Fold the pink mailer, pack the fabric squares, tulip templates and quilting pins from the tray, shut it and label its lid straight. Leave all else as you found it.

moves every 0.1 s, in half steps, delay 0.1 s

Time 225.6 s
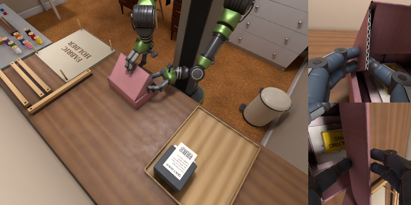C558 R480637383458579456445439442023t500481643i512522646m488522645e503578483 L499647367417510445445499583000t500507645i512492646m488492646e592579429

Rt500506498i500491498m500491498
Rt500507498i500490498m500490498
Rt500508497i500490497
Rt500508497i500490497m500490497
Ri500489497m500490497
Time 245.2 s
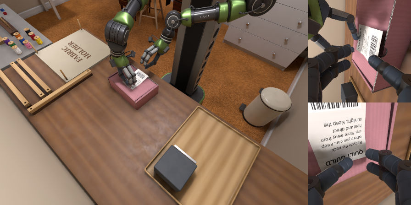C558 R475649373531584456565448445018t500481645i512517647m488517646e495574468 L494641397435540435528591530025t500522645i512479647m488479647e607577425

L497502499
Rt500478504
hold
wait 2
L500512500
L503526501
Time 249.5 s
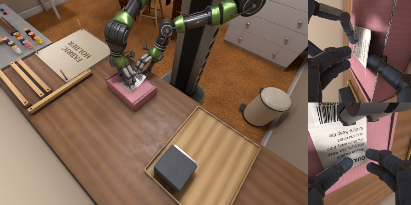C558 R474649373531585456565448445018t500482646i512517647m488517646e495574468 L487647389436541435528591530024t500521645i512479647m488479647e599578426

hold
hold
hold
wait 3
L503500501
hold
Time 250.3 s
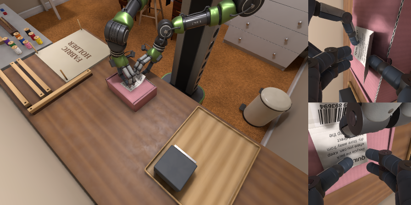C558 R474649373531585456565448445018t500482646i512517647m488517646e495574468 L486647388436541435528591530025t500521645i512479647m488479647e597579426

hold
hold
L500502500502500499500t500498500i500502500m500502500
L500504500505500496500t500495500i500505500m500505500
L498504501507500492500t500495500
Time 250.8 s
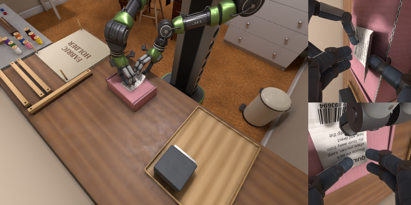C558 R474649373531585456565448445018t500482646i512517647m488517646e495574468 L486647388436541435528591530023t500520646i512480647m488480647e597579426

L498504501509500491500t500495500i500505500m500505500
L498504501509500491500t500495500i500505500m500505500
L501504502509500491500t500495500i500505500m500505500
L501506502509500491500t500495500i500505500m500505500
L499506503509500491500t500495500i500505500m500505500
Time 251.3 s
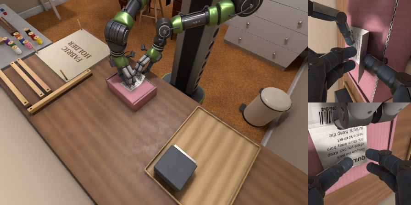C558 R474649373531585456565448445018t500482646i512517647m488517646e495574468 L486648389439549438533587535007t500512646i512488647m488488647e596579426

L498506501509500491500t500495500i500505500m500505500
R505514506 L498506501509500491500t500495500i500505500m500505500
R505496506 Lt500498499i500502499m500502499
R501476508 Lt500494497i500506497m500505497
R484470523t500484503 L500502500501500497500t500490494i500509495m500508495
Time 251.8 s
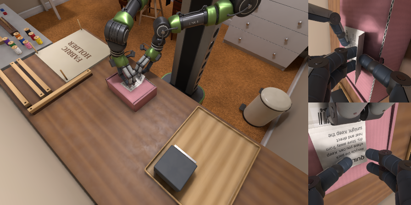C558 R475648373531585457565448445021t500479647i512517647m488517646e495574468 L486650389441555441538583540000t500508646i512492647m488492647e594579426

R461470540500498500500t500488501 Lt500488494i500510496m500509496
R440480560t500496500
R427490571t500511498 Li500509496
R433506565t500515497
R448518550500498500500t500513497
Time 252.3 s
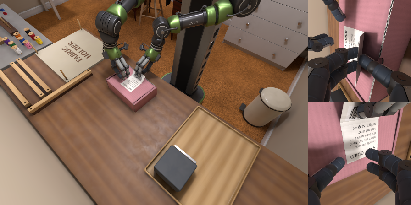C558 R465644382532585457565448445028t500472648i512517647m488517646e495576474 L486650389442556441539583541000t500506644i512493646m488493646e593579426

R470532531 L500500500
R487538515
R497530508
hold
hold
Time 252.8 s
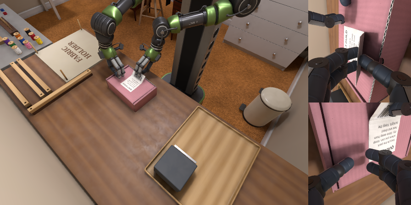C558 R460650387532584457566448446016t500484645i512517647m488517646e494576476 L486650389442556441539583541000t500506644i512493646m488493646e593579426

Rt500497501
hold
Rt500495502
R504504500 L500496500502500499500t500487493i500510495m500510496
Rt500494502 L498488496505500496500i500511495
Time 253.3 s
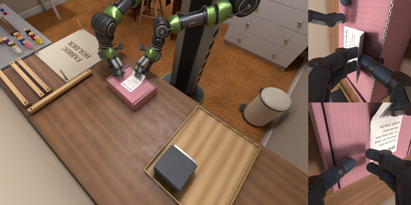C558 R460650387532585457566448446015t500485644i512517647m488517646e493576476 L486650389442556441539583541000t500506644i512493646m488493646e593579426

Rt500493503 L496482495507500492500
L495478494509500491500
Rt500492503 L492476493511500491500
L492478493509500491500
Rt500491503 L492478493509500491500
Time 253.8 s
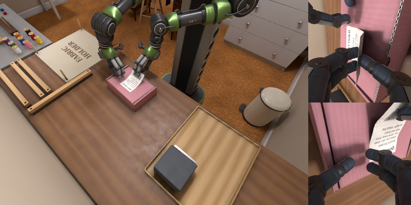C558 R460650387532585457566448446015t500484645i512517647m488517646e493576476 L485646388445562444542579545000t500506644i512493646m488494646e591579426

L494478492507500492500
Rt500490503 L494476492507500492500
Rt500490503 L494476492507500492500
Rt500489503 L495480494506500493500
L496488495505500496500
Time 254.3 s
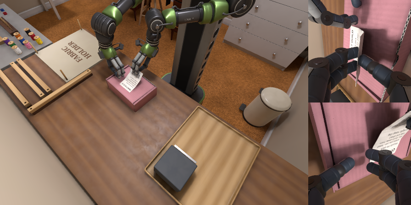C558 R460650387532585457566448446016t500484645i512517647m488517646e493576476 L483642386448568448547574549000t500506644i512493646m488494646e588579425

Rt500488503
hold
Rt500488503
Rt500488503
Rt500487503 L501498502
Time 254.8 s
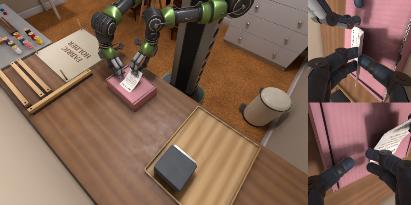C558 R460649387532585457566448446016t500483645i512517647m488517646e493576476 L483641386449569449548572550000t500506644i512493646m488494646e586579425

L502490499495502504500
Rt500487503 L500480496491504509500
L497480493489506509500
Rt500486503 L491486489490508511500
L491498489491508509500
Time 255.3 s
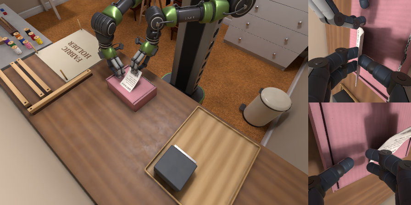C558 R460649387532585457566448446017t500483645i512517647m488517646e493576476 L483639385445565447546576546000t500506644i512493646m488494646e588579425

L493510490
L496516495497504503500
L499520498
Rt500486504
L501510502
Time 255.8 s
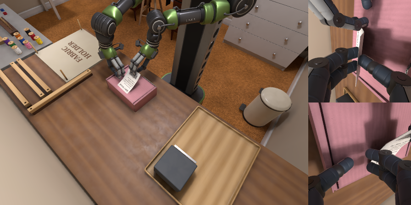C558 R460649387532585457566448446017t500483645i512517647m488517646e493576476 L481641383441562447545579542000t500506644i512493646m488494646e589579425

Rt500485504
hold
hold
R501490502 L502506504493500508500
R503470501 L505514506485498516500
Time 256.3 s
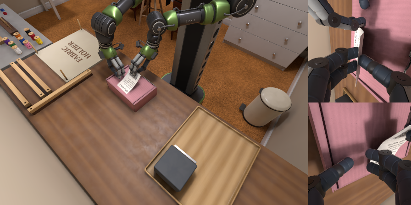C558 R460649387532585457566448446017t500482645i512517647m488517646e493576476 L481642383441561447545579542000t500506644i512493646m488494646e589579425

R509460491 L509522509480498520500
R519458478 L510522513479500522500
R536468458t500506498 L512522512481500522500
R549482438t500512497 L512522512482500519500
R559492427t500511497 L508516507487500515500
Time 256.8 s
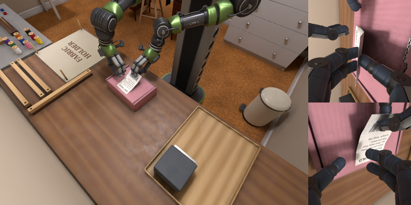C558 R463643383532585457566448446027t500472648i512517647m488517646e494576475 L482645385435546440533589532000t500506644i512493646m488493646e594579426

R558498425500502500500t500507498 L504510505493500508500
R543498445
hold
R511498491
hold
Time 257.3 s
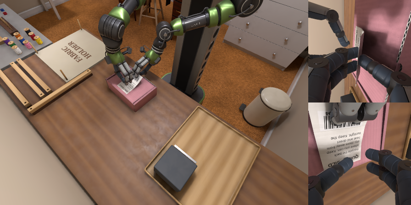C558 R472643371532585457565448445018t500482645i512517647m488517646e494574467 L483647385433541438529591528000t500506644i512493646m488494646e596579426

hold
hold
hold
R500516496
R501532493 Lm500511495
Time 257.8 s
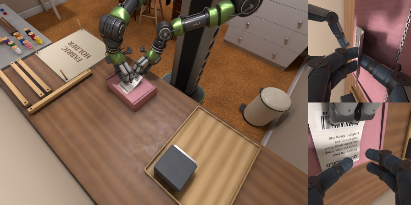C558 R472643371532585457565448445018t500482645i512517647m488517646e494574466 L483647385433541438529591528000t500506644i512493646m488494646e596579426

R501540493
R503536497
R503530501
R501526502
R501518502
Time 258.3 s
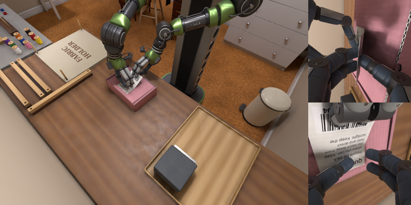C558 R472649370532585457565448445016t500483645i512517647m488517646e493573464 L483647385433541438529591528000t500506644i512493646m488494646e596579426

Rt500497502
Rt500494503
Rt500492503
Rt500490504
Rt500489504
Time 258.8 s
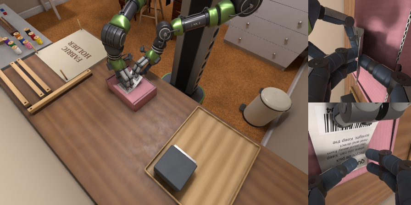C558 R472650370532585457565448445012t500488643i512517647m488517646e493573463 L483647385433541438529591528000t500506644i512493646m488494646e595579426

Rt500487505 Lt500494497i500506498m500506498
Rt500486505 Lt500499500i500501500m500501500
Rt500485505 Lt500501500i500498500m500498500
Rt500484505 Lt500503500i500497500m500497500
Rt500484505 Lt500504500i500496500m500496500
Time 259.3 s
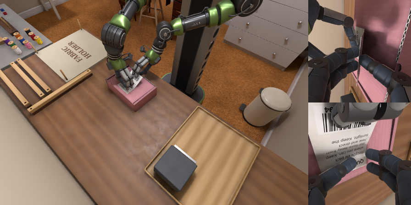C558 R472650370532585457565448445013t500487644i512517647m488517646e493573463 L483647385433541438529591528000t500507645i512492646m488492646e595579426

Rt500483505 Lt500507500i500494500m500494500
Rt500482505 Lt500508500m500495500
Rt500481504 Lt500507500i500496500m500496500
Rt500480504 Lt500506501
Rt500480504
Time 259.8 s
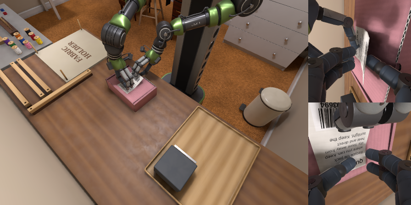C558 R472650370532585457565448445014t500485644i512517647m488517646e493573463 L483647386433541438529591528014t500517645i512486646m488486646e595579426

R502512504t500479505 L500498500t500508500i500494500m500494500
L499494498t500508500
Rt500479505 L499492498
Rt500478505 L497490497
L497488497t500500501
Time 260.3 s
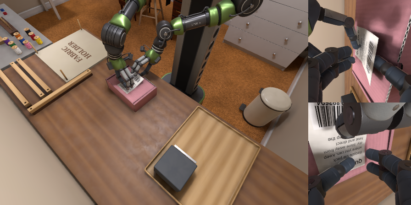C558 R472649370532584457565448445015t500484645i512517647m488517646e493573463 L483646385433541438529591528029t500526645i512480646m488480646e596579426

Rt500477504 L497488497t500498500
L497488497t500497500
Rt500477504 L497488497t500497500
Rt500477504 L500490500t500497500
Rt500476504 L503494503
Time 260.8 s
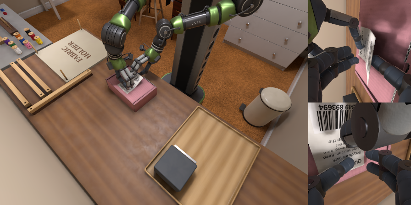C558 R472649370532584457565448445016t500483645i512517647m488517646e493573463 L482644385433541438529591528027t500524646i512479646m488480646e596579426

L506496508t500497499
L509498511t500497499
Rt500475505 L510498513
L513498514t500496499
Rt500474505 L514498516t500495498
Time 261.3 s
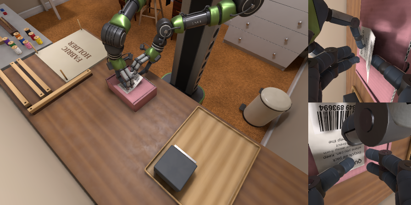C558 R472649370532585457565448445016t500483645i512517647m488517646e493573463 L483643385433540438529592528028t500525647i512479646m488480646e597579427

L516498517t500494498
L521500523
Rt500473505 L530500532t500493497
L539498542t500492497
L539498542t500499500
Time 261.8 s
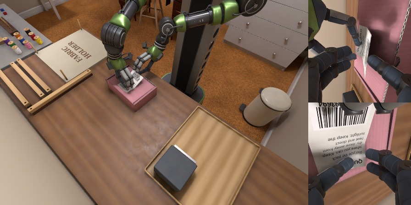C558 R472649370532584457565448445017t500482645i512517647m488517646e493573463 L487643389433540438529592528023t500519645i512479646m488480646e600578427

Rt500474504 L532500532t500503501
L520500520
hold
hold
hold
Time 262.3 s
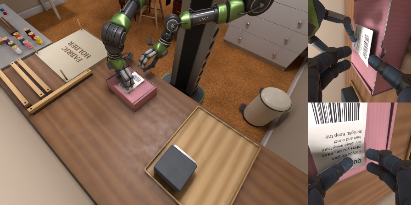C558 R472649370532585457565448445018t500482646i512517647m488517646e493573463 L492643394433540438529591528025t500521645i512479646m488480646e606578426

hold
hold
hold
L496502500
hold
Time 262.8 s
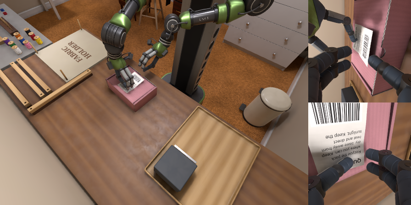C558 R472649370532585457565448445018t500482646i512517647m488517646e493573463 L492643394433540438529591528025t500521645i512479646m488480646e606577426

Rt500475503
hold
hold
R498494505 L534492474505500496500
R498472505 L570484451508500494500
R497458503 L602476430511500491500
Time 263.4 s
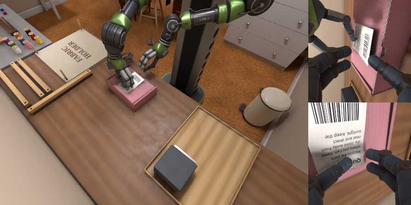C558 R472648370532585457565448445022t500478646i512517647m488517646e493573463 L493643392433542438530591529025t500521645i512479646m488480646e606577426

R500458504503500501500t500483502 L613472425513500490500t500505500i500495500m500495500
R499470503512500508500t500494500 L616470421512500488500t500513500i500487500m500487500
R498484505523500516500t500516498 L611472417514500487500
R497494503535502524500t500521497 L601472408518498485500
R495500502539502528500t500518497 L592474397522498481500i500497500m500497500
